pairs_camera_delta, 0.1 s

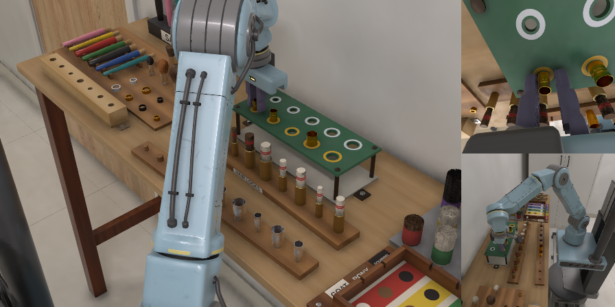R 46 -103 1264, 5 80 60, 62 44 -65, 17. Base. Camera 765, -5 -80 -60

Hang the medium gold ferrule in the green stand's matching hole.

position x=+0 y=-5 z=-3 rotation rx=+0.0 ry=+0.0 rz=-0.1 grip=+9 | base forward=+0 left=+0 turn_left=+0.0
